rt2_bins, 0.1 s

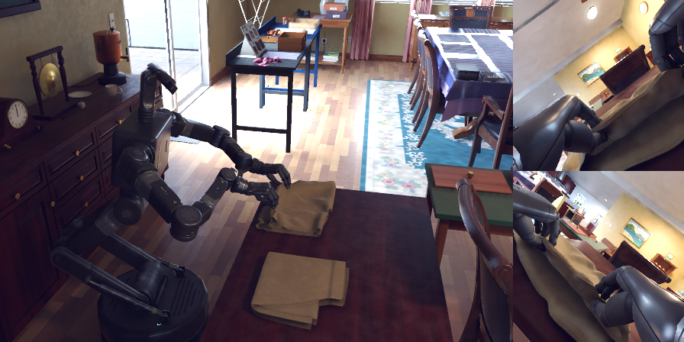R 562 -97 52, 45 7 -89, 88 12 45, 0, tips 19 46 120, 24 62 126, 4 58 126, -12 53 122, -28 54 109. L 621 68 49, 65 -23 -73, -68 24 -69, 0, tips 16 -39 125, 21 -53 126, 9 -52 127, -13 -47 122, -27 -49 110. Base. Camera 625 -1789 1026, -6 90 -44, 100 7 0

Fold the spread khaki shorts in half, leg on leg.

0 126 128 128 129 121 129 255 128 128 128 128 128 128 128 128 128 128 128 128 128 128 128 128 128 127 127 126 128 254 128 128 128 128 128 128 128 128 128 128 128 128 128 128 128 128 128 128
